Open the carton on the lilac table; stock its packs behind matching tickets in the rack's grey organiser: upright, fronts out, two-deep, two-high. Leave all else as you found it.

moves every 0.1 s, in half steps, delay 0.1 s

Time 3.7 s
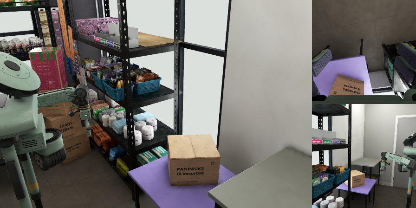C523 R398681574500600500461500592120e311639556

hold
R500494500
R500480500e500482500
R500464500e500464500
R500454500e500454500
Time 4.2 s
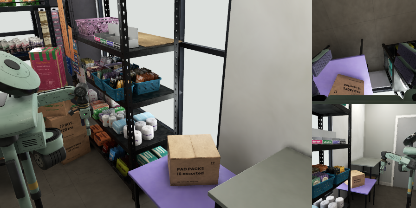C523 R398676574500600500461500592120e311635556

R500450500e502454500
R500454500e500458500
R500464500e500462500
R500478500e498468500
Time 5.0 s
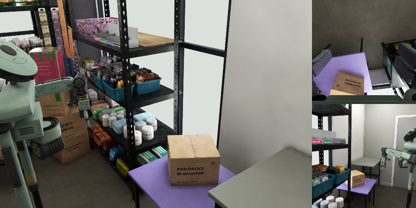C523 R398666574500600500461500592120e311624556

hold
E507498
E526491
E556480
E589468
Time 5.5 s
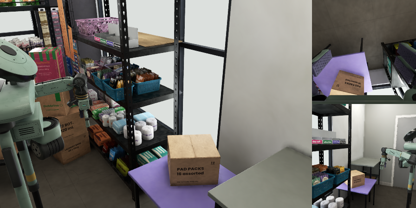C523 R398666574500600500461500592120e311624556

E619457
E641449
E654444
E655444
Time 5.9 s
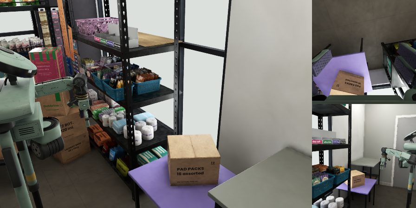C523 R398666574500600500461500592120e311624556

E646448
E625455
E595466
E559479
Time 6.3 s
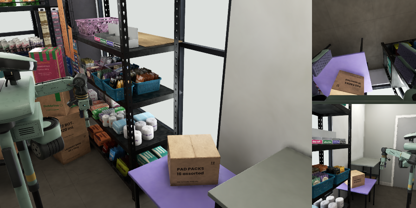C523 R398666574500600500461500592120e311624556

hold
hold
hold
hold
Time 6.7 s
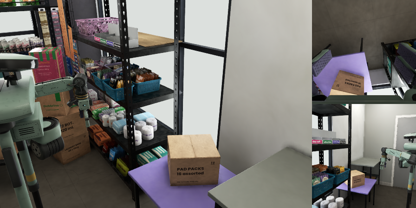C523 R398666574500600500461500592120e311624556

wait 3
R502500502
R509502504502500498500
R522506508505500495500
R535508512508500490500
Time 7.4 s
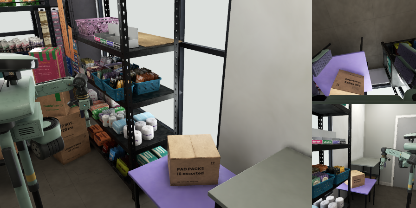C523 R400666575502600502460499592120e312624557

R548508516512498488500
R560510517513498483500
R577510518514500479500
R593508517518502474500
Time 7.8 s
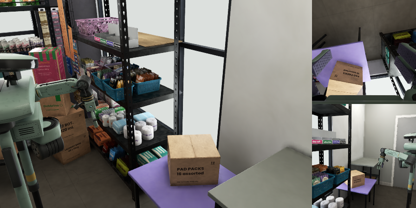C523 R410668578511599509459496591120e315625560

R606506513519502470500
R621502504518504464500
R635494493515506459500
R647486479514510453500
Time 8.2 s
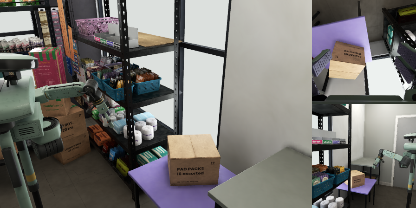C523 R438669580537590522461494592120e327631572

R653478459511514449500
R663468435508520444500e574542549
R662456407501526439500e583542544
R654446376497532438500e587542541
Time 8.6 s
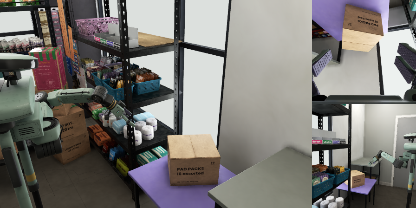C523 R467664570566572520470501595120e339636580

R638438346490540437500e592546536
R620428315488550435500e603544528
R592420306495558438500e600542522
R561420324513560441500e592528511
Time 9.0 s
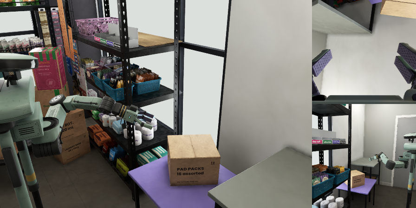C523 R497648531594532486510513599120e365646588

R541426346535560439500e576510506
R524438367557556434500e565494500
R509456384573552432500e556484496
R495478387581552430500e552480494
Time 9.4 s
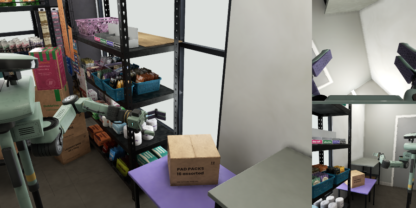C523 R503635502588502453544464582120e380644588

R481502386586554427500
R467528386588556427500
R454546395590558424500
R443560403594566415500
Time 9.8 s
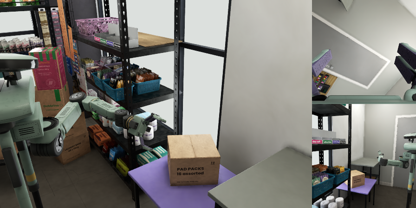C523 R497639478561502421529406520120e391638586

R439564426591568412500
R442566450587570411500
R451564477578570414500
R461564497573570419500
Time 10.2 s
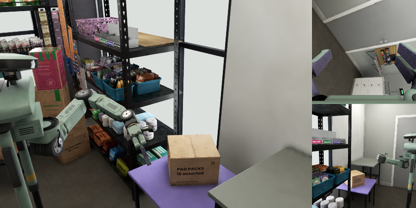C523 R485653466526530408460417462120e401634583

R470566514568570426500
R479564528565568433500
R488560543560568440500
R496554554557568447500
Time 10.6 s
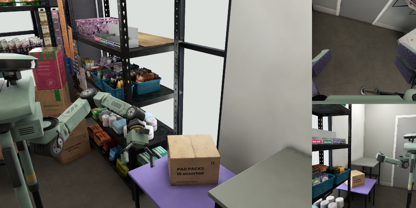C523 R480665471508559420414464465120e407632580

R503548562557566455500
R508538568554562462500e529476478
R513526569549556469500e527482481
R517518570546552475500e525484481
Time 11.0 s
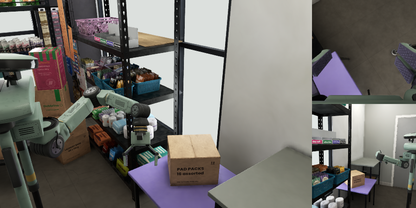C523 R481674484500585448400502504120e413628576

R516512566543548482500e523484481
R516504562540542486500e519486484
R515498556537536489500e519488484
R513494550531532492500e514490487
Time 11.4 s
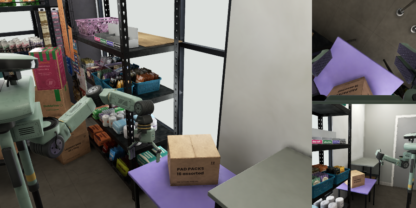C523 R485676499499597476409509540120e418626573

R512492543526528495500e512490488
R511492535522522496500e510492490
R507492527518516497500e509494492
R506492521514510499500e505494495
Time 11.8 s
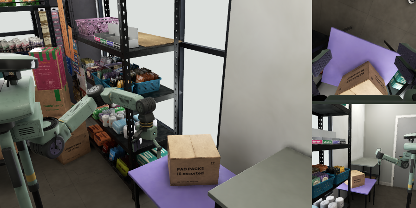C523 R487675507500600495419503558120e420624571

R505496513508506501500e505496495
R501500506504504499500
R500500502
hold
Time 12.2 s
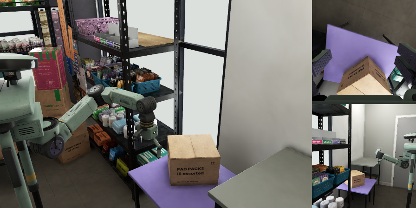C523 R488674510500600500421500562120e421624570

hold
hold
E494502
E476507
E449516
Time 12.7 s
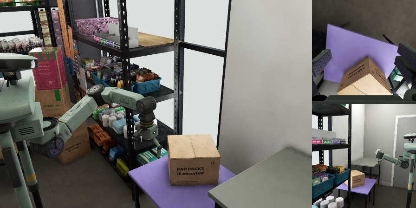C523 R488674510500600500421500562120e421624570

E417527
E388537
E364545
E347550
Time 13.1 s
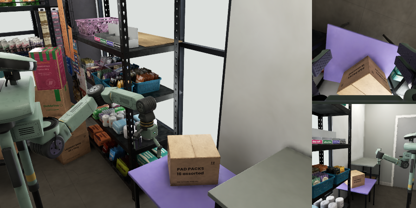C523 R488674510500600500421500562120e421624570

E337553
E336553
E344551
E361546
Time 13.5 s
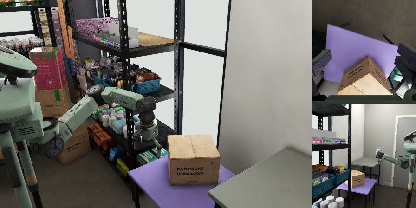C523 R488674510500600500421500562120e421624570

E383539
E412529
E446517
hold
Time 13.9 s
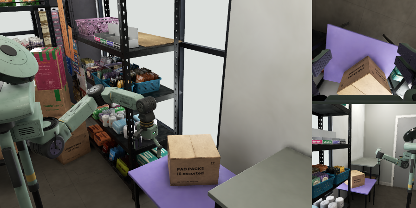C523 R488674510500600500421500562120e421624570

hold
hold
hold
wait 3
B501498502
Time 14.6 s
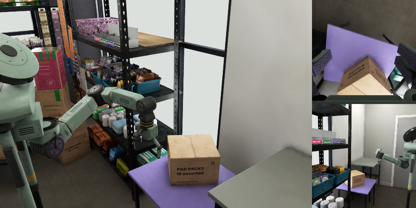C523 R488674510500600500421500562120e421624570

B504495506
B508490511
B512485516
B515481520
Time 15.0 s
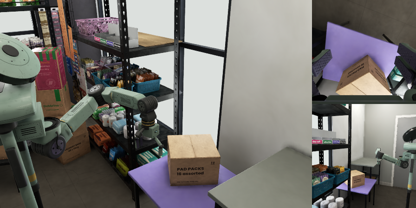C523 R490674512500600500420500560120e422624570

B518477525
B521474529
B524470533
B526467536
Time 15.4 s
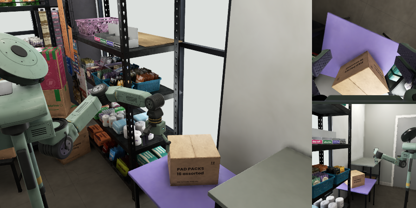C523 R499674519500600500415500553120e426624572

B528465539
B531463542
B533460545
B534458547
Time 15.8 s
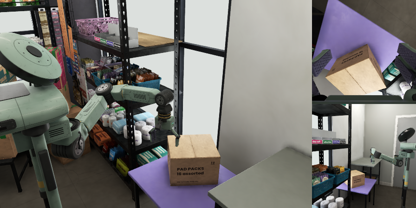C523 R510674531500600500410500543120e431624574

B535457548
B535458547
B536457548
B536457549
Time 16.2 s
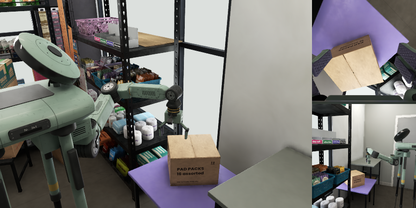C523 R522674546500600500405500530120e437624578

B535458548
B533460545
B532461544
B529464540
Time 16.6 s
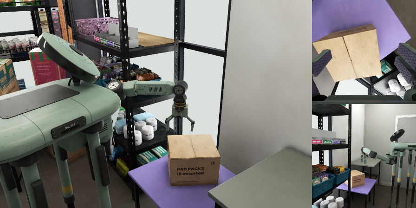C523 R531674564500600500401500516120e443624583

B527466538
B525469535
B523472531
B519476526
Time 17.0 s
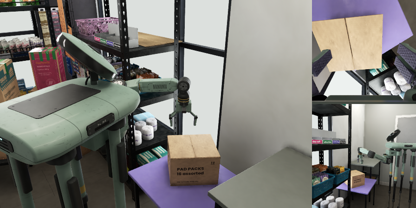C523 R537674579500600500400500504120e447624589

B516480522
B512484518
B509488513
B506492508
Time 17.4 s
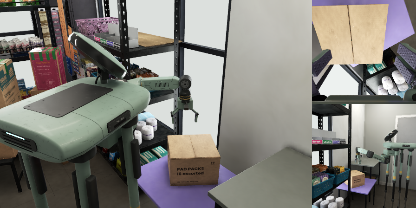C523 R539674586500600500400500499120e449624591

hold
hold
hold
hold
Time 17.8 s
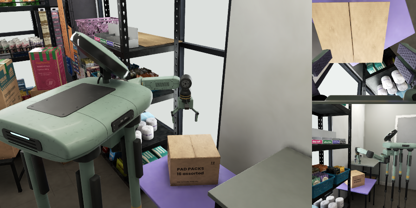C523 R539674587500600500400500498120e450624592

hold
R514512482500500500460
R529526465498500499460
R541540449497500501460
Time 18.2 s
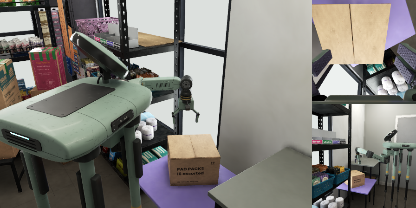C523 R541676585500600500400500498119e451624592

R549548439497500501460
R554550433496500500460
R555550431496500498460
R553548435498498499464
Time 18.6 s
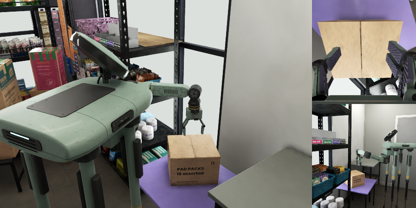C523 R552686572500600497400500498087e462627593

R552552432496498498500
R550556438496500498500
R546560445
R534562459498500499500
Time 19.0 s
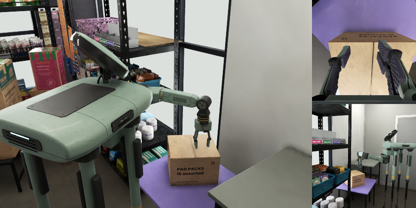C523 R562697558500600496400500497056e476631593

R522566471
R509558487498500499500
R503544495
R501526498
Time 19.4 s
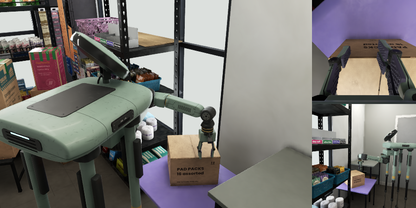C523 R567710553500600495400500497056e484638592

hold
hold
hold
hold
R500522504
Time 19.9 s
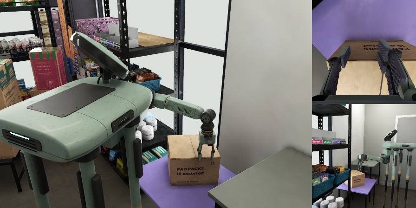C523 R567712553500600495400500497056e484640592

R499542506
R498548508
R499540511
R499524515
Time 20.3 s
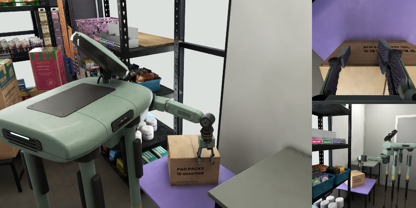C523 R566720554500600495400500497056e485643593

R499506515
R501486512
R502470510502498501500
R504460509506500501500
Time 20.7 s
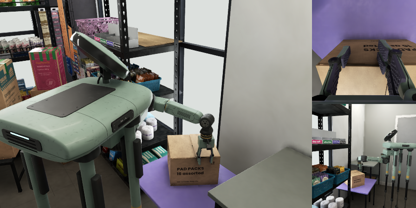C523 R567720557500600494400500497056e484644593

R508458506512500499500
R510464507516500499500
R510470507520500501500
R510474507521500502500
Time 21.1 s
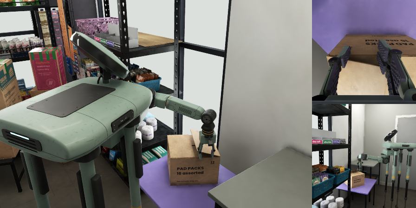C523 R568713558500600503400500496056e485638592

R512476504521502502500
R512476506521502502500
R514478507522500500500
R517478506522500500500
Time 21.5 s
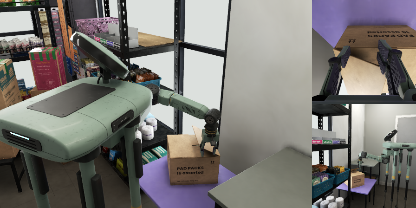C523 R571708559499598519400500497056e491631588

R518476505522500500500
R526472506524500501500
R529470508522500500500e539490475
R537468507515500501500e535510484
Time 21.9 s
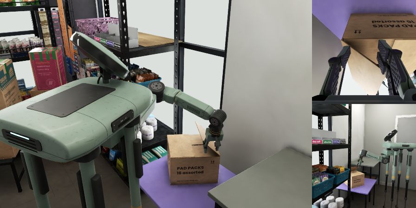C523 R576702560499593536400500497056e499625582

R542470506506500501500e532512485
R538476504e525504486
R527482500503502499500e517498488
R499484488
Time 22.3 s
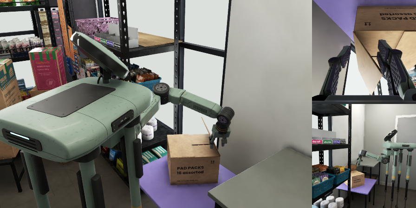C523 R584696561498592540400500496056e505626579

R473484477499500497500
R451478486496502491500
R440474508490504484500
R441474537485504477500e382526564
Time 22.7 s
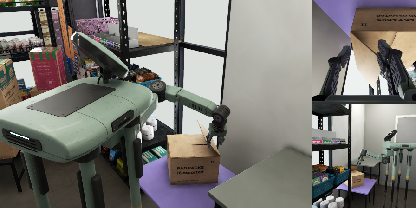C523 R575691559505592538400506498056e496623583

R447474561480506472500e360550568
R452476572480506469500e351552555
R452474572481506470500
R451474574481506470500
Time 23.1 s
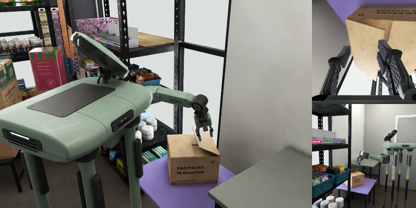C523 R566687571524594526403525500056e473630593

R452474572480506469500
R454474573480506468500
R455478571482506469500
R465500565484506474500
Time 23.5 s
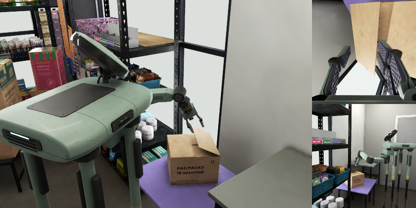C523 R554680588549587509413549499056e437647595

R478524556485506477500
R494540533490504484500
R506544514
R508528502
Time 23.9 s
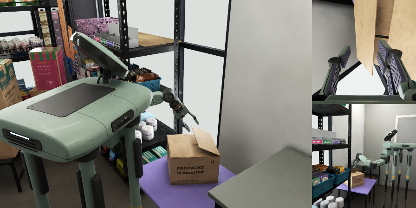C523 R552686596559581501419559497056e429659592

R504510500
R500502500
hold
R502504501
R512522504500498500500
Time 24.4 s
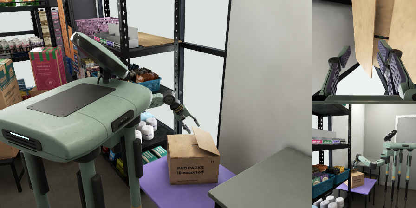C523 R553688596559581502419559498056e429661592

R524542506
R529548504
R528540503
R524536501
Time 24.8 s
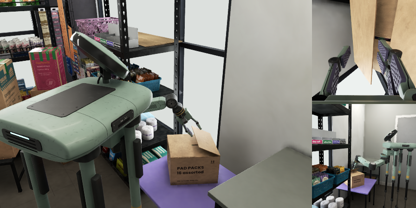C523 R557695597559581502419559497056e432664593

R524532501
R526514502
R527492500
R531470500
